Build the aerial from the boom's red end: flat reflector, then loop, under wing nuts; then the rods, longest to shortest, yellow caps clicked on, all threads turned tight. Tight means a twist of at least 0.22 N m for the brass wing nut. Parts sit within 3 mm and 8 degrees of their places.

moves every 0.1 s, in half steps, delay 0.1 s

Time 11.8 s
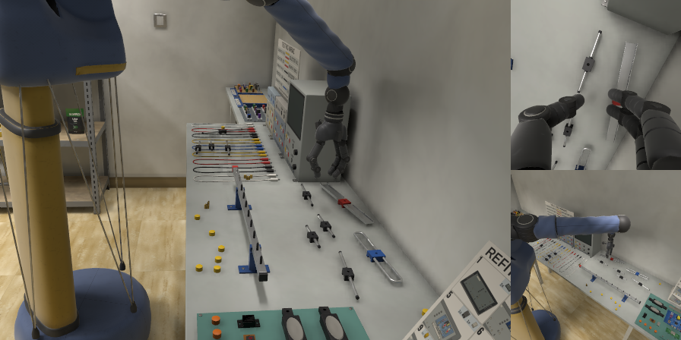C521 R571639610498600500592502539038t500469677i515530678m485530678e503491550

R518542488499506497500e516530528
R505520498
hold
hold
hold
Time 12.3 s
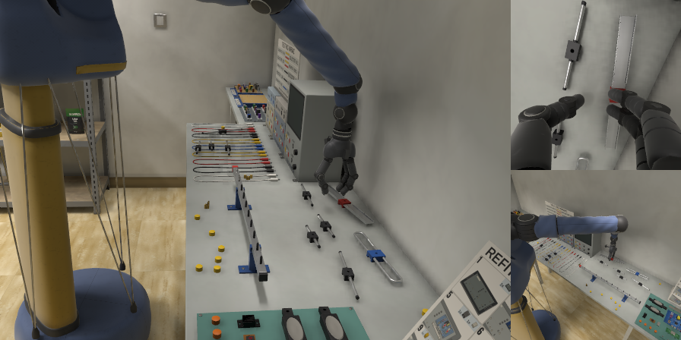C521 R576649606499600500594501534038t500469677i515530678m485530678e506496556

hold
hold
R497494501
hold
R496494500
hold
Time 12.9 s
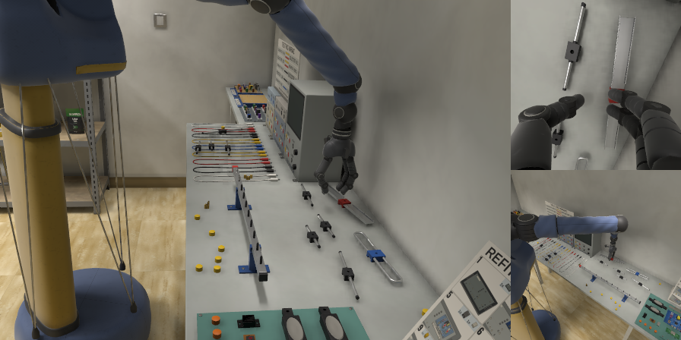C521 R576649607499600500594501534038t500469677i515530678m485530678e506496555

hold
hold
R501484503t500498500i500502500m500502500
R511476505501502498500e498512499
R537484509e515516526
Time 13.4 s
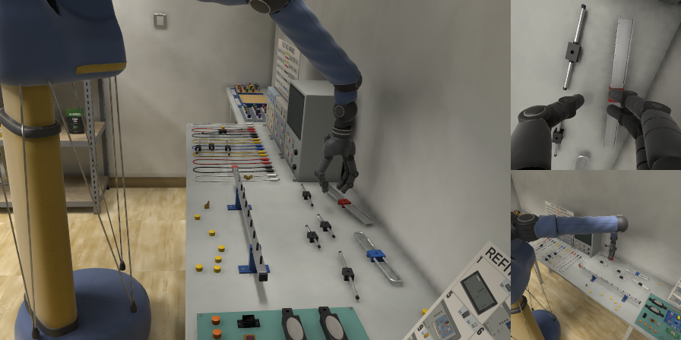C521 R577647607500600500594500534040t500468677i515531678m485531678e506495555

R557500513e534514559
R551516517
R525526508
R506516500
R496500498
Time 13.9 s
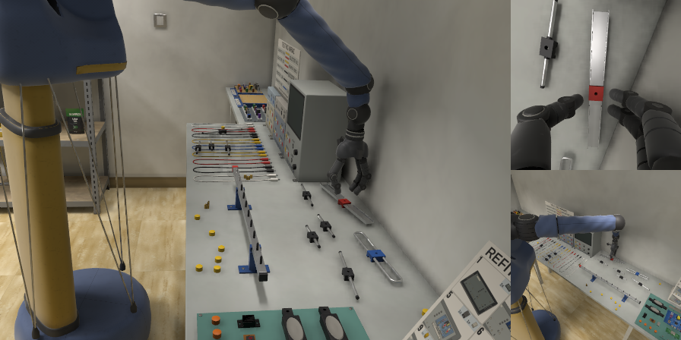C521 R588651610499600500594501533042t500467677i515532678m485532678e511499564

hold
hold
hold
R495502502
R492504503
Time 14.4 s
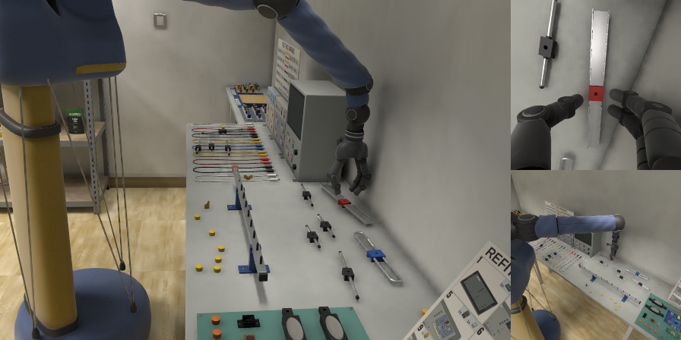C521 R588651610500600500594500533042t500467677i515532678m485532678e511499564

R492504503
R495504502501498498500
R497506501
R497508501500500500500
R497508501
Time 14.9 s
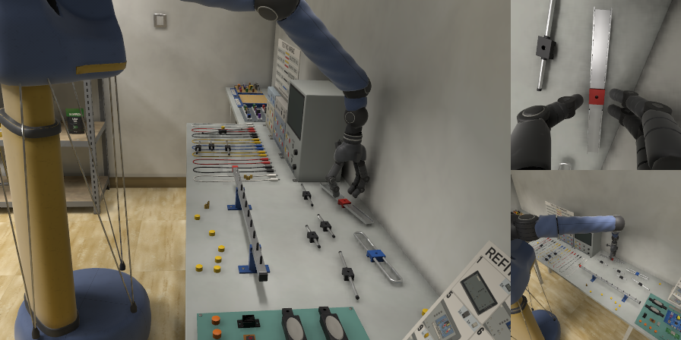C521 R587653610500600500594499534042t500467677i515532678m485532678e511500564

R497506501
R496506500
R496506500
R498506499
R498506499
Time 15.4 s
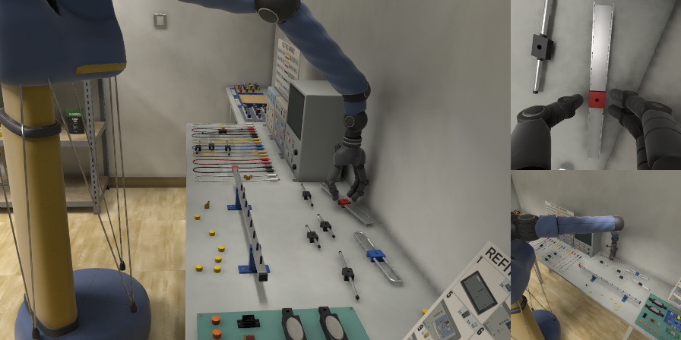C521 R587657610500600500594500534042t500467677i515532678m485532678e511501566

R496506500
R496506500
R498506499
R498508499
R497506501
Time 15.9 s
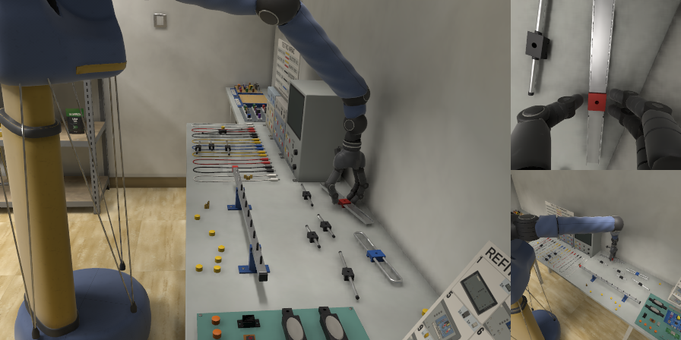C521 R587660610500600500594500534042t500467677i515532678m485532678e512503567

R497506501e501520509
R496506498
R494508498
R497496501
hold
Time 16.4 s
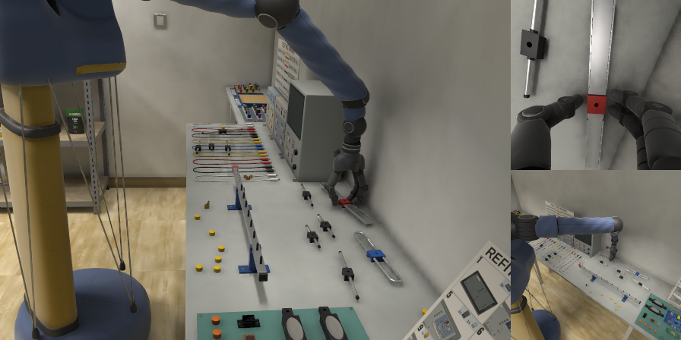C521 R587661611500600500594500534042t500467677i515532678m485532678e512505568

R498496499
R496496498
hold
hold
R496494498
R496490498
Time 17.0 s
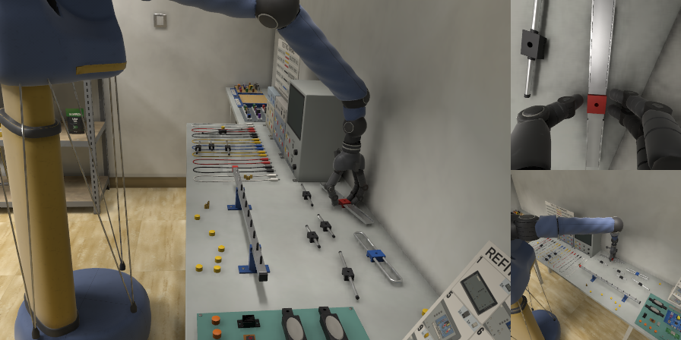C521 R587661610500600500594500534042t500467677i515532678m485532678e512505567

hold
hold
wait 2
R496496498
hold
hold
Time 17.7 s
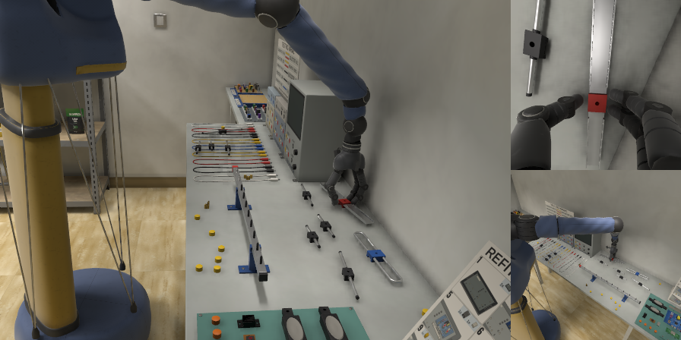C521 R587660610500600500594500534042t500467677i515532678m485532678e512505567

hold
R496494498t500505500i500495500m500495500
hold
R498496499t500505500i500495500m500495500
Rt500505500i500495500m500495500
Rt500505500i500495500m500495500
R496494500t500502500i500495500m500495500
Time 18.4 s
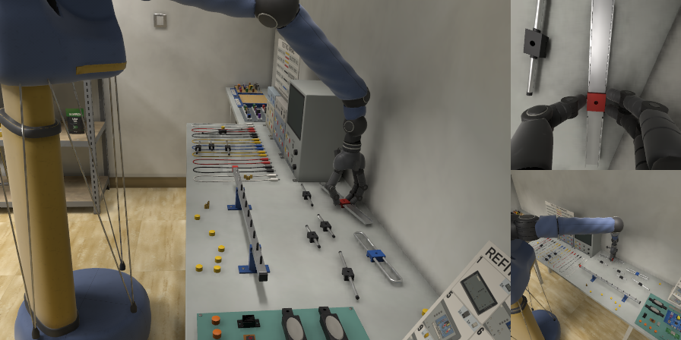C521 R587660610500600500594500534030t500473677i515526678m485526678e511505567

R491484501500498500500t500505498i500497499m500497499
R481472503500496500500t500515494i500490496m500490496
R458464509500486500500t500524490i500483493m500483493
R433460511500474500500t500525490i500481493m500481493
R409456512500462500500
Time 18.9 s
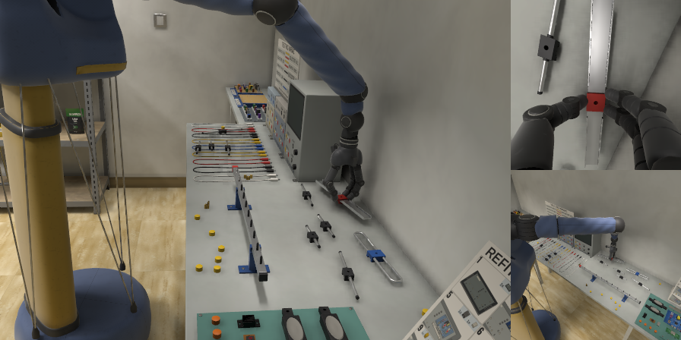C521 R583656611500600500592500539026t500475676i515524678m485524678e509502562

R394454515500454500500
R389456517501450503500
R387458518501450503500
R387458518501450503500
R387458516499450502500
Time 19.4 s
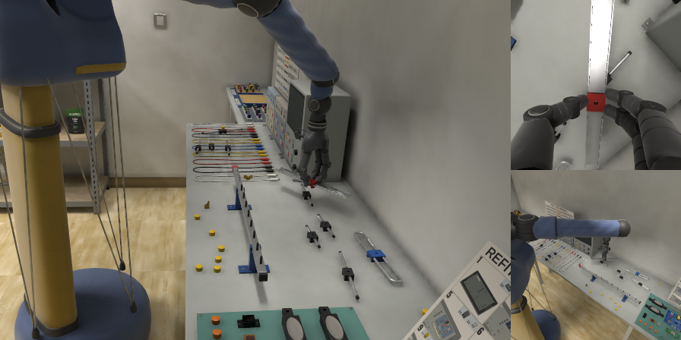C521 R555645615501600500568499574025t500476676i515524678m485524678e498497544

R387458516499450502500
R385458516501450503500
R385460516500450504500
R387460516498450504500
R387462518499450502500
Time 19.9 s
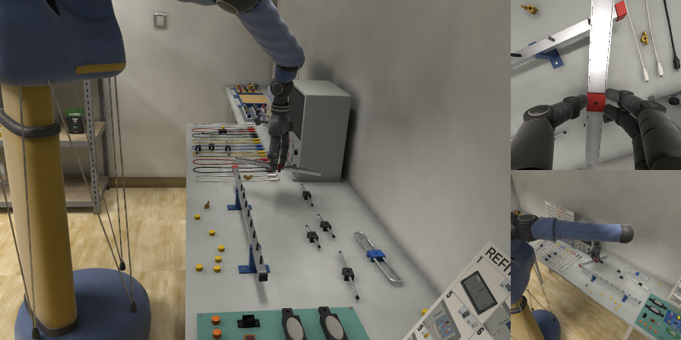C521 R524634619501600500526499597025t500476676i515524678m485524678e487495531

R387470518501454503500
R396498516501466503500
R412524514499476502500
R448538507499488502500
R480538502
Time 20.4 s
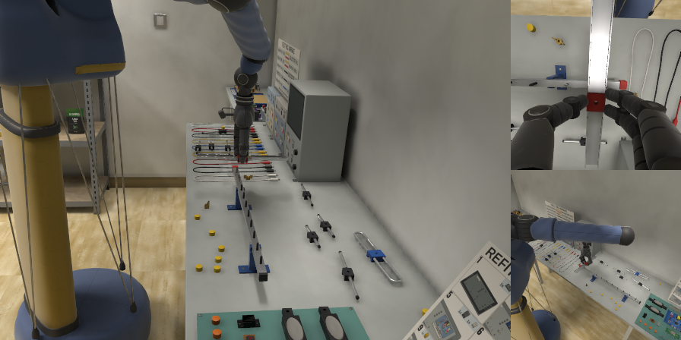C521 R496631624501600500489500599025t500476676i515524678m485524678e484495528

R494522500
hold
hold
hold
R501500503
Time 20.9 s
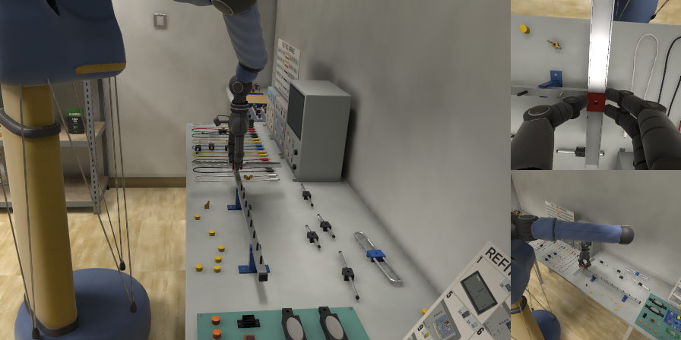C521 R493637624500600500487500599025t500476676i515524678m485524678e486496530

R503504503
R501502503
hold
hold
hold
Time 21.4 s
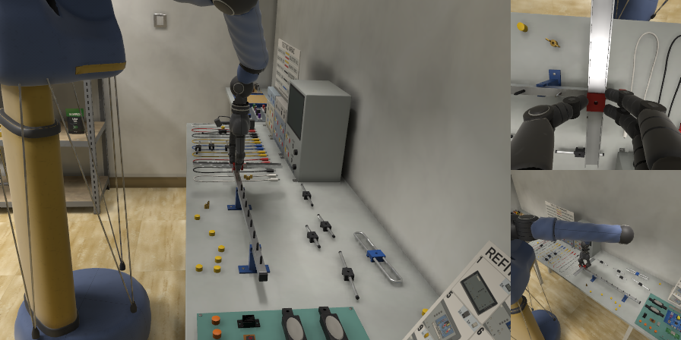C521 R494638624500600500487500599025t500476676i515524678m485524678e487496531

R496498500
R496504500
R496508498
R497496501
R496496498
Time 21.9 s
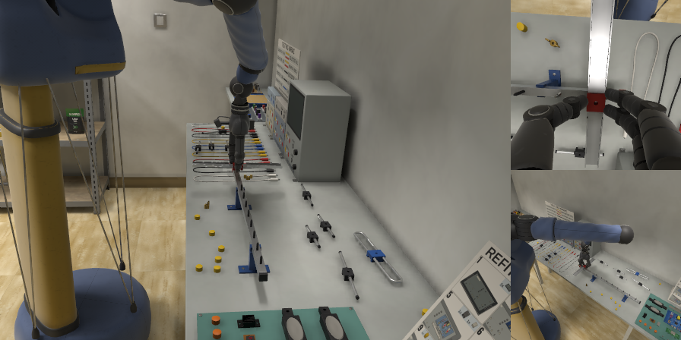C521 R494638624500600500487500599025t500476676i515524677m485524678e487496531

hold
hold
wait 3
R496496500500502500500
hold
R498494499
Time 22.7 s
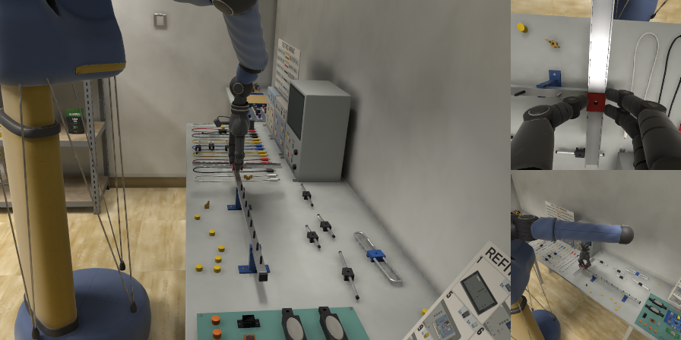C521 R494638624500600500488500599025t500476676i515524678m485524678e486496531

R498492499
R497492501
hold
hold
hold
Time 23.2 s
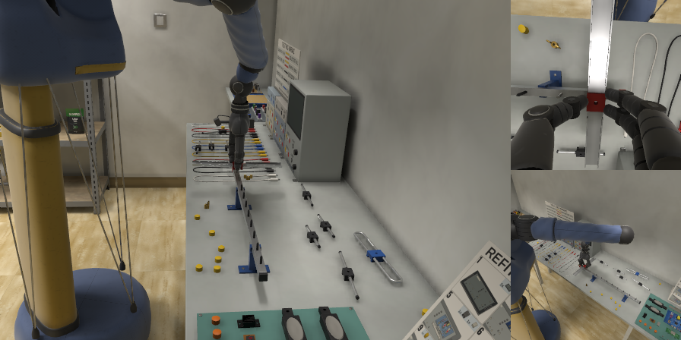C521 R494637624500600500488500599025t500476676i515524678m485524678e486496530

hold
R497498501
R497500503
R497500501
hold
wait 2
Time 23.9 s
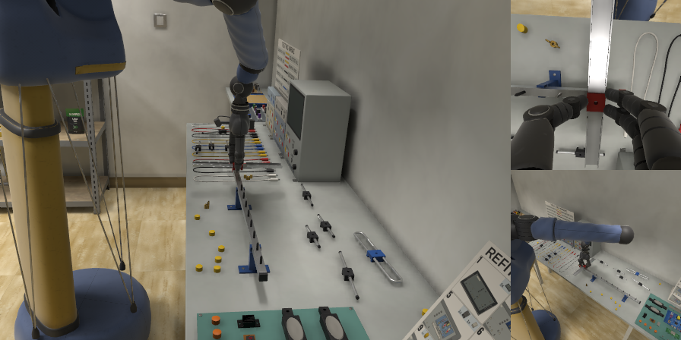C521 R494638624500600500488500599025t500476676i515524678m485524678e486496531

R497500501
R497504501
R497506501
R497510501
R498510499
R498508499
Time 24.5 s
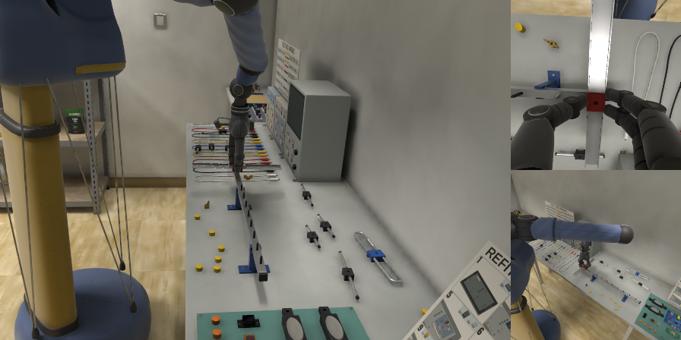C521 R494639624500600500488500599025t500476676i515524678m485524678e487497532

R497506501
R498508499
R498506499
hold
hold
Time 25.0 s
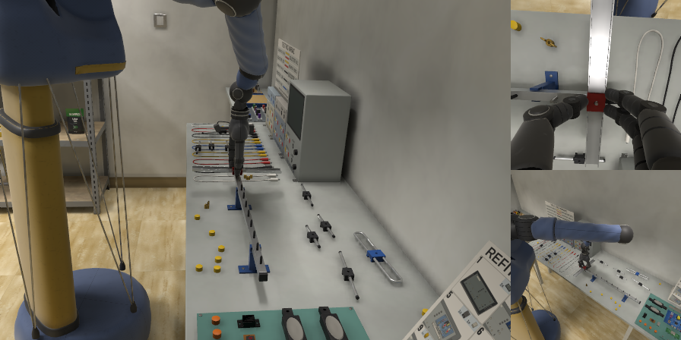C521 R494642624500600500488500599025t500476676i515524678m485524678e488497533

R497500501t500518493i500486495m500485495
R499502502t500506498i500495499m500495499
Rt500499500i500501500m500501500
Rt500498500i500502500m500502500
R498502499t500497500i500503500m500504500
R498498499t500496500i500504500m500505500
R497486501t500494501i500504500m500506501
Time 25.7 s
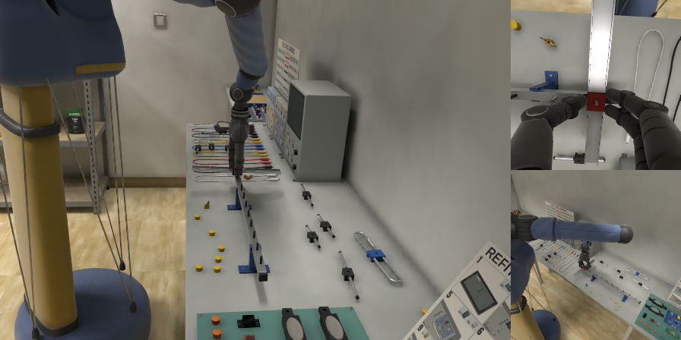C521 R494642624500600500488500599031t500473676i515527678m485526677e488497533

R497472501t500494501i500504500m500506501
R496464500t500497500m500502500
R496462500t500499500i500501500
R496476500m500499500
hold
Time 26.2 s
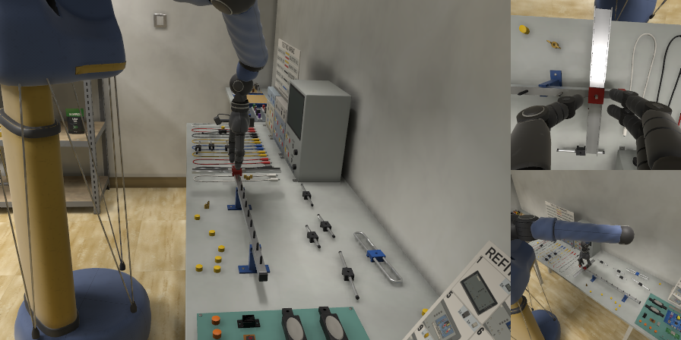C521 R494635624500600501488499599041t500467676i515531678m485531678e486496530

R499498502
hold
hold
hold
hold
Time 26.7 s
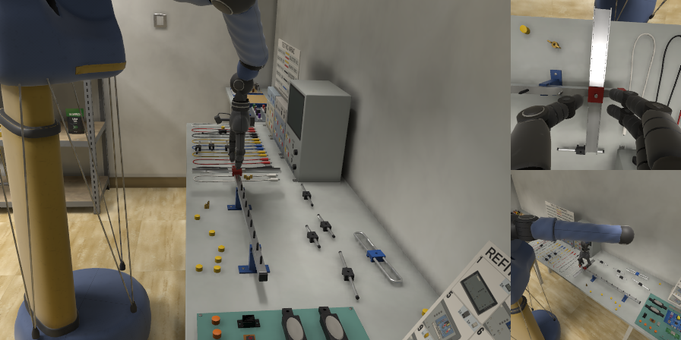C521 R494635624500600500488500599041t500467676i515531678m485531678e486496530

Rt500493503i500507503m500507503
Rt500479506i500522505m500522505
Rt500456504i500542503m500542503
Rt500454499i500544499m500544499
Rt500466495i500537495m500537495
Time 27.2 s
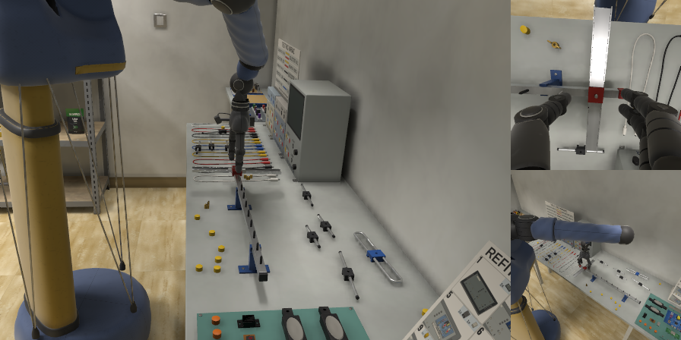C521 R494635624500600500488500599105t500434683i515563683m485562683e486496530

Rt500482495
Rt500490496
Rt500495498
Rt500498499
Rt500501500
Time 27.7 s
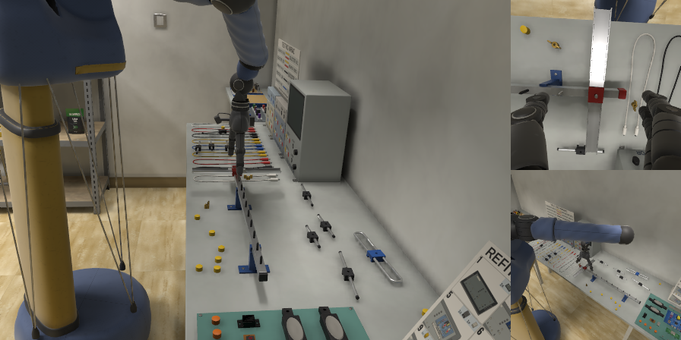C521 R494635624500600500488500599152t500407676i515590678m485590678e486496530

Ri500499500m500500499
R496492498498498499500t500510500i500491500m500491500
R496484498t500512500i500488500m500489500
R492482494500494500500t500511500i500490500m500489500
R485484485500486500500t500509499i500490499m500490499
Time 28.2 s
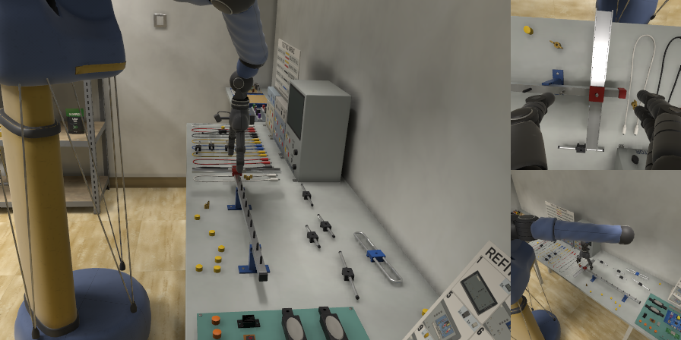C521 R494633624500600500487500599138t500418677i515580679m485580679e485496530

R478486474500478500500t500507499i500490499m500489499
R473490465500472500500t500506500i500490500m500489500
R468492457500466500500t500506500i500489500m500488500
R461492452500464500500t500507500i500488500m500487500e441490448
R459494446500464500500t500508500i500489500m500488500
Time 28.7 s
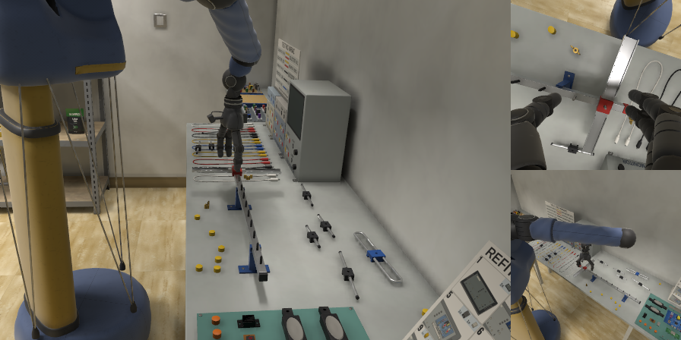C521 R487631614500600500462500592110t500430677i515564678m485562678e477494522

R456498443500462500500t500508500i500488500m500488500
R456504443500462500500t500509500i500488500m500488497
R458512444500464500500t500509500i500488495m500488492e433486457
R460524449500464500500t500509500i500488488m500487485
R464538455500464500500t500509500i500487483m500488486
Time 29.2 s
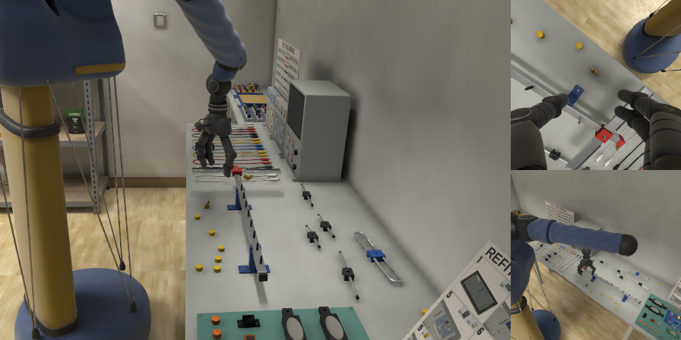C521 R476633599501600500432501573077t500443677i515544675m485542672e460490510

R473550465500464500500t500511496i500489488m500489491
R482558475500464500500t500512490i500490494m500490496
R489560485502464501500t500512486i500491498e516508509
R492560492502466501500t500512486i500494499m500494499e528512516
R494552498501474498500t500510492i500495500m500496500e537508526
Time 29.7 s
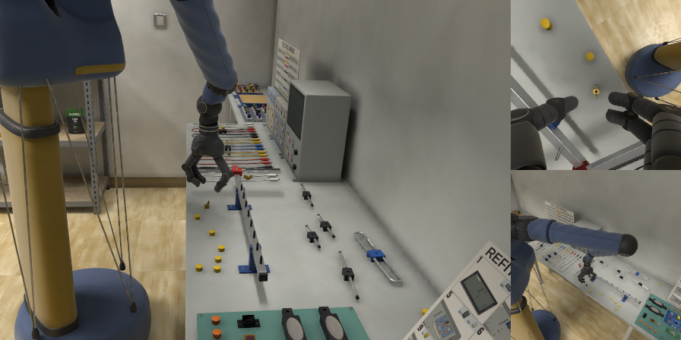C521 R471649591500600500411500545042t500462665i515527660m485526660e459489509

R496544498501482498500t500507496i500497500e541504526
R497534501500490500500t500505499e536506523
R497524501t500505500e527506520
R497514501e518502509
Rt500504499i500498499m500498499e506500502
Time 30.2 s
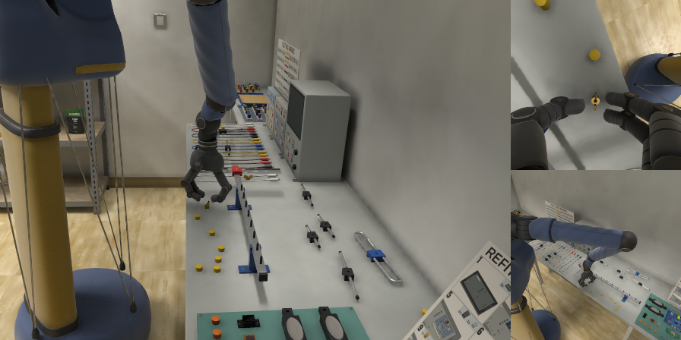C521 R471660591500600500406500534027t500473658i515523660m485523660e470492516

Rt500502500i500499500m500499500
Rt500501500i500499500
Ri500501500m500501500
Rm500501500
hold
R497500501
hold
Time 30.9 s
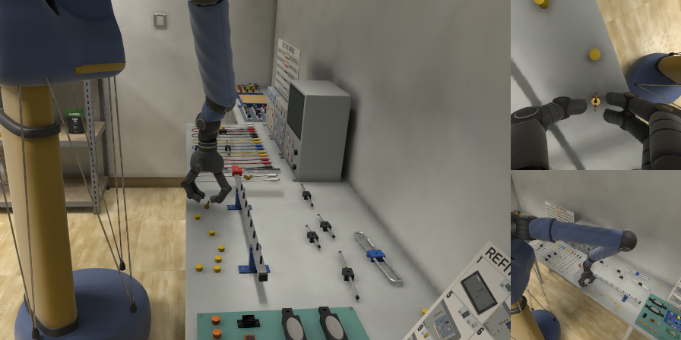C521 R471660591500600500406500534025t500475658i515523660m485523660e470492517

hold
hold
R499500502
R502504501
R502506501e512500507
R499508502e514500508
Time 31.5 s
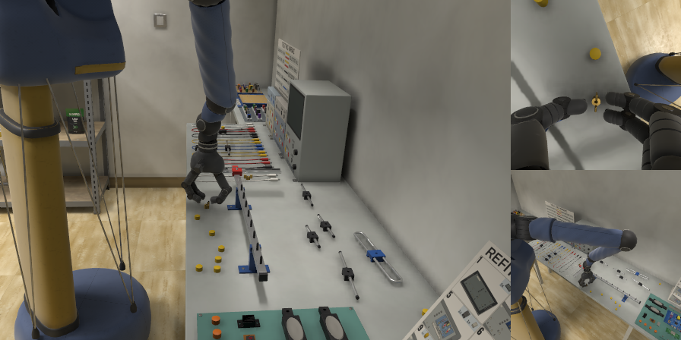C521 R471661591500600500406500534025t500475658i515523660m485523660e471492517

R497508501e513502510
R498508499
R498508499
R497508501
R497508501
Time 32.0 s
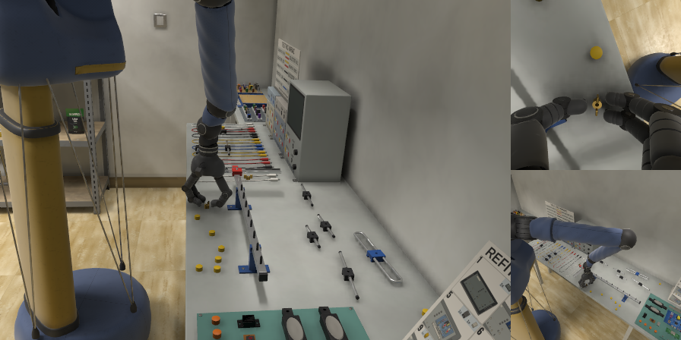C521 R472664591500600500406500534025t500475658i515523660m485523660e475493520

R498508499
R498508499
R497508501
R497508501
R498496499
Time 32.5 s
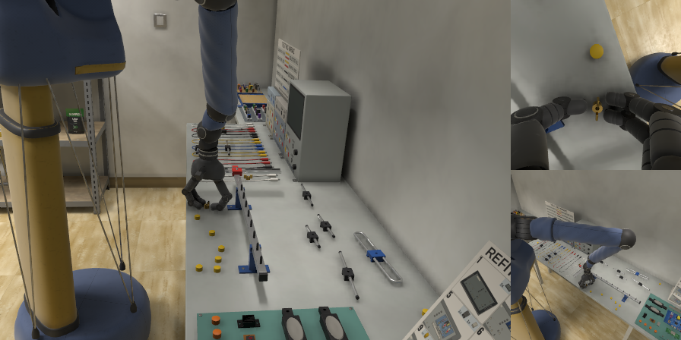C521 R472667591500600500406500534025t500475658i515523660m485523659e477494522

hold
R497498501
hold
hold
hold
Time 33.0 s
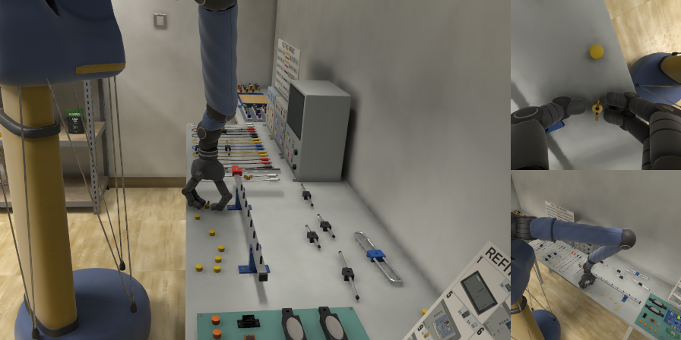C521 R472667591500600500406500534025t500475658i515523660m485523660e477494522

Rt500505500i500495500m500496500
hold
Ri500495500m500495500
Rt500503500i500495500m500496500
Ri500495500m500496500
Rt500503500i500495500m500496500
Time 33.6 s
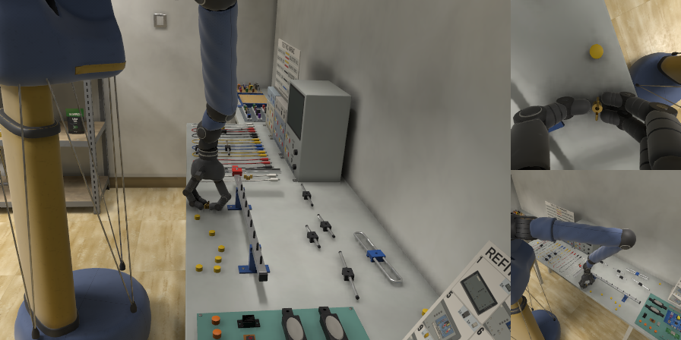C521 R472667591500600500406500534013t500481658i515516660m485517660e477494522

Rt500503500i500495500m500496500
Rt500504500i500495500m500496500
Rt500499500i500495500m500495500
Rt500500499i500500499m500499500
Rt500504497i500498498m500498498
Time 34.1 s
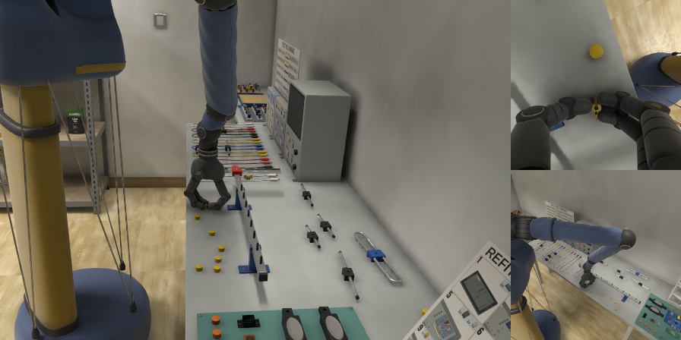C521 R472667591500600500406500534006t500482659i515510660m485513660e477494522

Rt500508496i500497497m500496497
R497496501t500509495i500495497m500494496
R497490501t500507497
R497482501t500508497i500494498m500493497
R497472501
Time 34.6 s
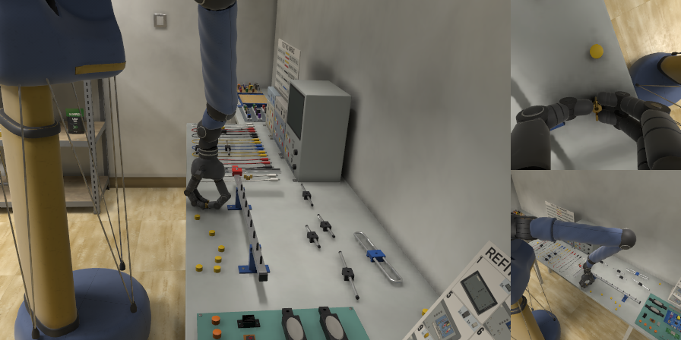C521 R472666591500600500406500534004t500485657i515510659m485513659e476494521

R497464501
R502456505m500492496
R504448510500492500500
R510442517500470500500
R515440526500448500500
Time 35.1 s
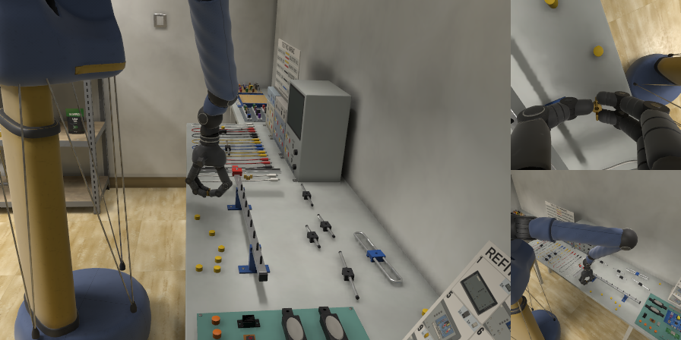C521 R473654593500600500404500529003t500485658i515510659m485513660e470489517

R525440539500428500500e494498493
R533442550500418500500e507506503
R540450560500414500500e524512516
R542460565499412502500e538520529
R542470567499414502500
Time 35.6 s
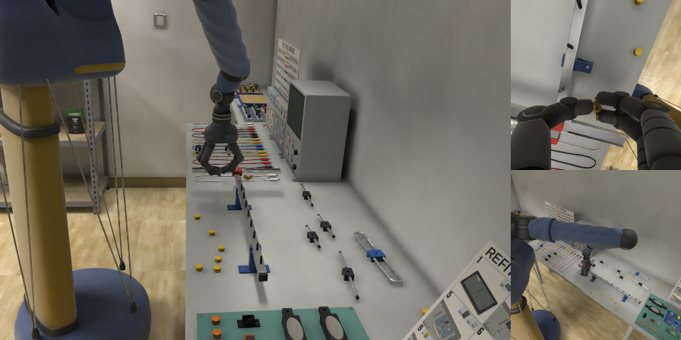C521 R482639606500600501409501458003t500485658i515510659m485513660e470489516

R541474564500416500500
R537480556501424498500
R532486548501434498500
R518500531500460500500
R505512513500484500500
